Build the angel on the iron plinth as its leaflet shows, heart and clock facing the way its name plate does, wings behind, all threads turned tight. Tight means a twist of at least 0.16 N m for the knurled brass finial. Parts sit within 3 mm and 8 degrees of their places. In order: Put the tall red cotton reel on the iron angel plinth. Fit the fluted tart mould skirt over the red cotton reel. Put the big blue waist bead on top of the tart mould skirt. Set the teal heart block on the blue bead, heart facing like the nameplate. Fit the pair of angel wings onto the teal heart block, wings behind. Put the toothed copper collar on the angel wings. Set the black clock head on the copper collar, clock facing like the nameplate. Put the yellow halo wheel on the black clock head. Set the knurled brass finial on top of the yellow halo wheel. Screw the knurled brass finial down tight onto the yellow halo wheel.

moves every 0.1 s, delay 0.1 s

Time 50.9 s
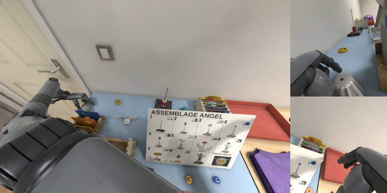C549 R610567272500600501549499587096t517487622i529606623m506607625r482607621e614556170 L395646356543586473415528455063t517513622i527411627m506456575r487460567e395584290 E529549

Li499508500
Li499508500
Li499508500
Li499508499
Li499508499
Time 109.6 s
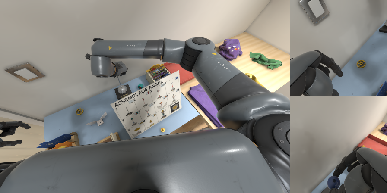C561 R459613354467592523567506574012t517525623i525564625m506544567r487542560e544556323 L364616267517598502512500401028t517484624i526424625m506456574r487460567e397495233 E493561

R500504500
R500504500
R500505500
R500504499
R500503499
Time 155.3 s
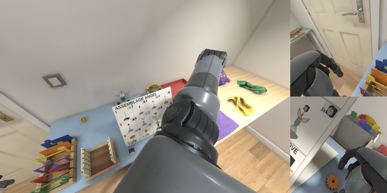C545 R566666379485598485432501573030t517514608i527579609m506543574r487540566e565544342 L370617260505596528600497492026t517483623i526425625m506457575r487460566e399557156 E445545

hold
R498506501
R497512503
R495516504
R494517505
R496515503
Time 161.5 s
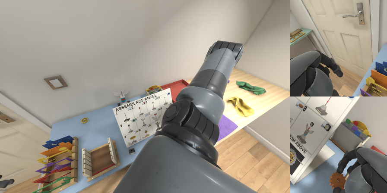C545 R576656373485598485432501573016t517523608i526568609m506545564r487542557e569535337 L370617260505596529600497492026t517483623i526425625m506457575r487460566e399557156 E445545

R500475500e501476498 L500475500e500477500
R499478500e500478500 L500478500e500479500
R500480500e500480501 L500480501e500479500
R500480500e500480501 L500480500e500479500
R500480500e500480501 L500479500e500479500
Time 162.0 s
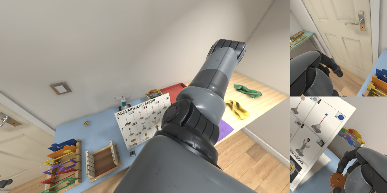C545 R576654373486598485432501573016t517523608i526568609m506545564r487542557e570534336 L370616260505596528600497492026t517483623i526425625m506457575r487460566e399556156 E445545

R500483500e499483502 L500483500e500481500
R500490499e498490503 L500491500e500487501
hold
L500500500
hold
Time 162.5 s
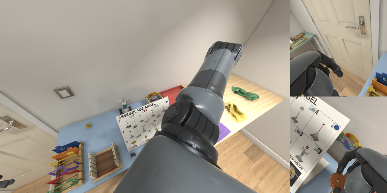C545 R576656373485598485432501573016t517523608i526568609m506545564r487542557e569536338 L370617260505596529600497492026t517483623i526425625m506457575r487460566e398557156 E445545

Rt502505498r500501499
R500499500
R500495500
R499489500500501500500
R495481500500502500500
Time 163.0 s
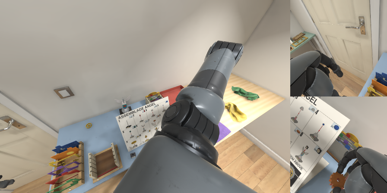C545 R576655373485598485432501573016t518524608i526568609m506545564r486543556e569535337 L370617260505596528600497492026t517483623i526425625m506457575r487460566e398556156 E445545

R490474500500503500500
R482469500500504500500
R473467499500506500500e504465475
R464467499500507501500
R457471500500507501500
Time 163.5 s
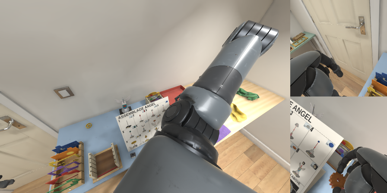C545 R568642373485598486437501577016t518524608i526568609m506545564r486543556e573520326 L370617260505596528600497492026t517483623i526425625m506457575r487460566e398557156 E445545

R452476502500507500500e490475486
R450481502500506500500e488480491
R448485501500506501500
R447488502500506501500
R448491503500505501500
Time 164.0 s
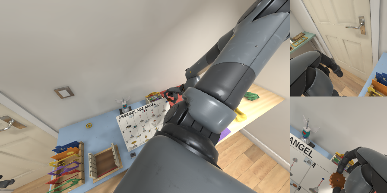C545 R542629373483598488447501585016t518524608i526568609m506545564r486543556e569507318 L371617260505596528600497492026t517483623i526425625m506457575r487460566e399557156 E445545

R447493504500505501500
R446496505500506501500
R446498506500506500500
R446500508501505500500
R446503509501505501500
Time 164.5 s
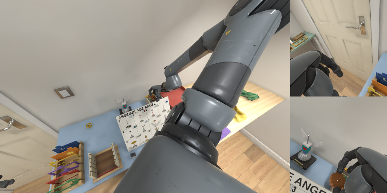C545 R514627376482598490456501590016t518524608i526568609m506545564r486543556e562506323 L370617260505596528600497492026t517483623i526425625m506457575r487460566e398556156 E445545

R447505513500506501500
R449508516500507500500
R450512518500507500500
R452514522501507501500
R457516524501507501500
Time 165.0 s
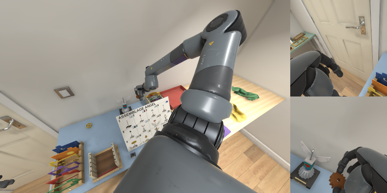C545 R486631382481598492467502594016t518524608i526568609m506545564r486543556e561522337 L371617260505596529600497492026t517483623i526425625m506457575r487460566e399556156 E445545

R460518525500506501500
R464518522500504501500
R470515517501502500500
R477511513502502500500
R485508510
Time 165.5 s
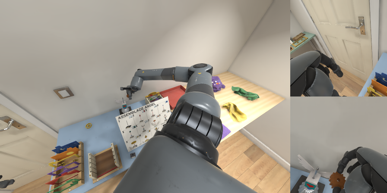C545 R467640394480598493477502597016t518524608i526568609m506545564r486543556e561561345 L370617260505596528600497492026t517483623i526425625m506457575r487460566e398556156 E445545

R492505506
hold
R499499501
hold
hold
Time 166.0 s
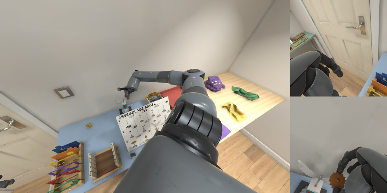C545 R462642398479598495478501597016t518524608i526568609m506545564r486543556e557567346 L370617260505596528600497492026t517483623i526425625m506457575r487460566e398556156 E445545

hold
hold
R495500499
R489500499500500499500
R484501499
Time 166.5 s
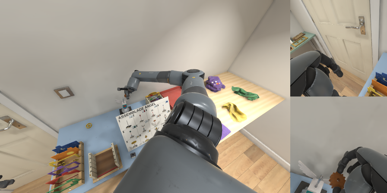C545 R461642398479598495478500597016t518524608i526568609m506545564r486543556e556567346 L370617260505596529600497492026t517483623i526425625m506457575r487460566e398556156 E445545

R481501498
R485502498
R490504499
R496506499
R500507500
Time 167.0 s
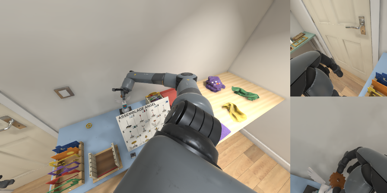C545 R454643397480598495478501597016t518524608i526568609m506545564r486543556e551572347 L371617260506596528600497492026t517483623i526425625m506457575r487460566e399556156 E445545

R501505500
R500502500
hold
hold
hold
hold
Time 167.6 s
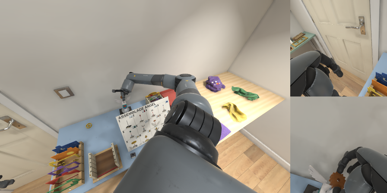C545 R454645397480598495478501597016t518524608i526568609m506545564r486543556e550573347 L371617260505596529600497492026t517483623i526425625m506457575r487460566e399556156 E445545

R500501500
R500504500
R500505500
R500504500
R500504500
R500504499
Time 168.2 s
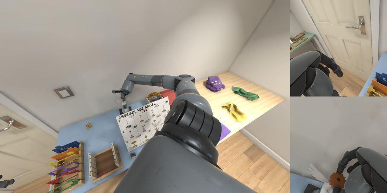C545 R454647397480598495478501597016t518524608i526568609m506545564r486543556e549574347 L371617260505596528600497492026t517483623i526425625m506457575r487460566e399556156 E445545

R500504500
R500504500
R500503500
R500502499
R501503499
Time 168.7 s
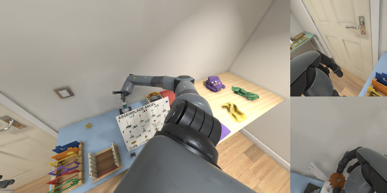C545 R454649397480598495478501597016t518524608i526568609m506545564r486543556e549575347 L371617260505596528600497492026t517483623i526425625m506457575r487460566e399556156 E445545

R500503500
R500502500
hold
hold
R500502500501500499500
R500507499501500497500
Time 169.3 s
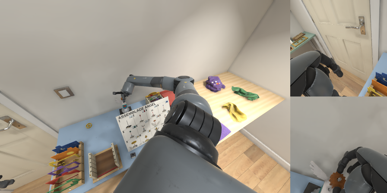C545 R454650397480598495478501597016t518524608i526568609m506545564r486543556e549576347 L371617260505596528600497492026t517483623i526425625m506457575r487460566e399556156 E445545

R500511499502500495500
R499513500503500494500
R499514500503500493500
R500514499503500492500
R500513499503500492500
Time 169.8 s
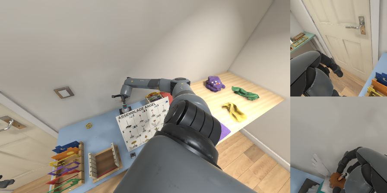C545 R454656397489599499478499597016t518524608i526568609m506545564r486543556e545579347 L370617260505596528600497492026t517483623i526425625m506457575r487460566e399556156 E445545

R499513499503500494500
R499511499502500496500
R500508499502500497500
R500505499
hold
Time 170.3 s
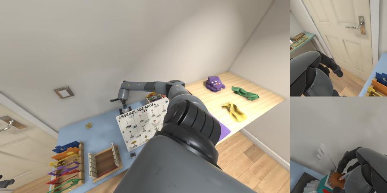C545 R454663397499600503478497597016t518524607i526568609m506545564r486543556e540582346 L370617260505596528600497492026t517483623i526425625m506457575r487460566e399556156 E445545

hold
hold
Rt500502500i500496499
Rt499500500i500499500
Rt500499500i500501500
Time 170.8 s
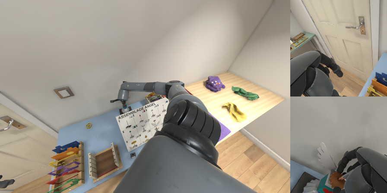C545 R454663397500600503478497597016t517524608i526568609m506545564r486543556e539583346 L370617260505596528600497492026t517483623i526425625m506457575r487460566e399556156 E445545

Rt500498500i500502500
Rt501497500i500502500
Rt500497500i500502500
Rt501493500i501508499m500499504r500498504
Rt500495500i501507499m500499507r500497506
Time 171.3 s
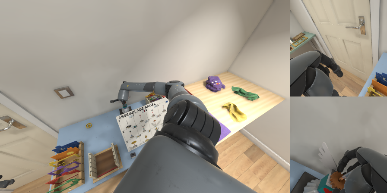C545 R454663397500600503478497597022t517520608i526572610m506545564r486543556e539583346 L371617260505596528600497492026t517483623i526425625m506457575r487460566e399556156 E445545

Rm500499507r500497507
Ri500501500m500500506r500499506
R500496500m500500504r500500504
R500490500m500501503
R500480501r500500502
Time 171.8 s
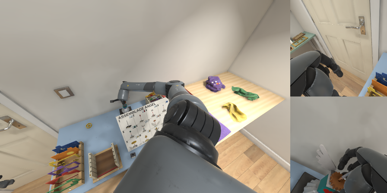C545 R454662397500600504478496597028t517516608i527578609m506543573r487540565e540582346 L371617260505596528600497492026t517483623i526425625m506457575r487460566e399556156 E445545

R500472500r500500501
R500465500
R500462500
R500463499499501500500
R501468496
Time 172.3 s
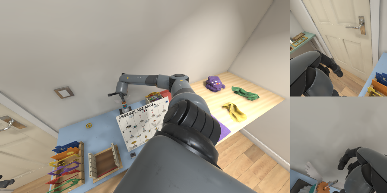C545 R454645397500600504478496597029t517516608i527578609m506544574r487540567e543574349 L370617260505596529600497492026t517483623i526425625m506457575r487460566e399556156 E445545

R503471489499504500500
R507472479499508501500
R511473468498512501500e511489499
R515474459498516501500
R517477453497518502500
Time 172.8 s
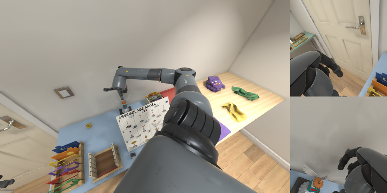C545 R458630386498600501492498600029t517516608i527578609m506544574r487540567e548567349 L370617260506596528600497492026t517483623i526425625m506457575r487460566e399557156 E445545

R518482450497520502500
R518488449496521502500
R519494448496522503500
R520500448497523503500
R520506448497523504500e497508500
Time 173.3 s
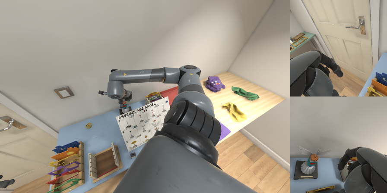C545 R468623359492600498529504596029t517516608i527578609m506544574r487540567e552563349 L371617260506596528600497492026t517483623i526425625m506457575r487460566e399557156 E445545

R519514448497524505500e492504502
R518521450498524505500e488505503
R517528453499522505500e486511502
R515534456500521505500e482517501
R513538460502521505500e478521501
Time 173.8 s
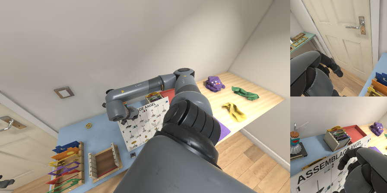C545 R477633332481598501566512575029t517516608i527578609m506544574r487540567e548567349 L371617260505596528600497492026t517483623i526425625m506457575r487460566e399556156 E445545

R511541463503520505500e475524499
R510544464503518504500e473526497
R508546465503517504500e470527494
R505546467504516504500e468528492
R504547467504516504500e464528489
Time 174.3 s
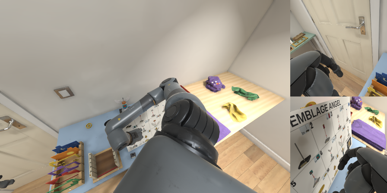C545 R482657313475596514586516548029t517516608i527578609m506544574r487540567e534581348 L370617260505596528600497492026t517483623i526425625m506457575r487460566e399557156 E445545

R502545468504516504500e463525486
R501543470504515504500e465524483
R500538473503513503500e470522482
R500530477503510502500e476518483
R500523482502508502500e485515484
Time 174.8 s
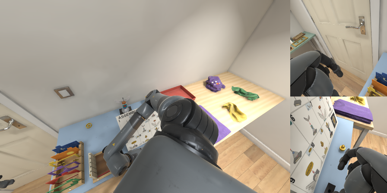C545 R483679298475593528595518525029t517516608i527578609m506544574r487540567e515594340 L371617260506596528600497492026t517483623i526425625m506457575r487460566e399556156 E445545

R500516487501505501500
R500509492500503501500
hold
hold
R500500500
hold
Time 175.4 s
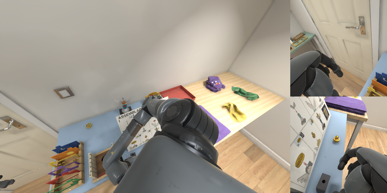C545 R483685293475592531596520519029t517516608i527578609m506544574r487540567e511600334 L370617260505596529600497492026t517483623i526425625m506457575r487460566e399557156 E445545

hold
hold
R499504503
R497510507500501500500
R495513511
R494515513500501500500
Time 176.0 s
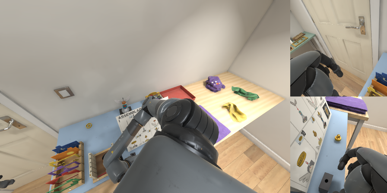C545 R482688295475592531596520518029t517516608i527578609m506544574r487540567e511600334 L370617260505596529600497492026t517483623i526425625m506457575r487460566e399557156 E445545

R495515512500501500500
R496514509
R498512505
R499510501
hold
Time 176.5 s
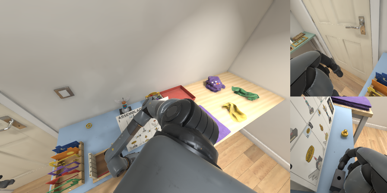C545 R480696299476592532597520517029t517516608i527578609m506544574r487540567e510601333 L371617260505596528600497492026t517483623i526425625m506457575r487460566e399557156 E445545

R500501500
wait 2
Rt500505500i500495500
hold
Ri500495500
Rt500503500i500495500
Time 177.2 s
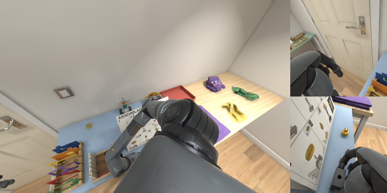C545 R479697299476592532597520517024t517519608i526574609m506544574r487540567e510602333 L370617260505596529600497492026t517483623i526425625m506457575r487460566e399557156 E445545

Ri500495500
Rt500502500i500498500
Rt500499499i500499499
Rt500502499i500497499m500500498r500500498
Rt501504499i500495498m500500497r500500497
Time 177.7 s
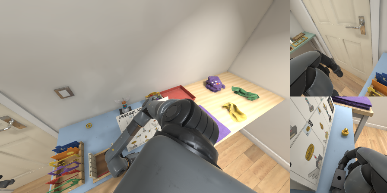C545 R479697299476592532597520517020t517521608i526571609m506544574r487540567e510602333 L370617260505596529600497492026t517483623i526425625m506457575r487460566e399557156 E445545

Rm500500497r500500497
Rt501506499i500494498m500500497r500500497
Rt500506499m500500497r500500497
Ri499493498m500500497r500500497
Rm500500497r500500497
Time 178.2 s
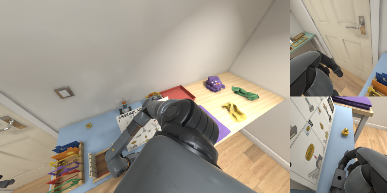C545 R479697299476592532597520517019t517522607i526570609m506544570r487540562e510602333 L371617260505596529600497492026t517483623i526425625m506457575r487460566e399557156 E445545

hold
R500496500m500500497r500501497
R500490501
R500481502m500500497
R500473502m500501498r500501499
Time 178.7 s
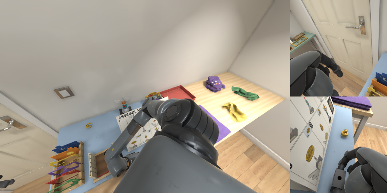C545 R479695300476592532597520517018t517522608i526570609m506544566r487541558e510601334 L371617260506596529600497492026t517483623i526425625m506457575r487460566e399557156 E445545

R500465504
R499458508
R499454511
R498452515500499499500
R497450519500498499500
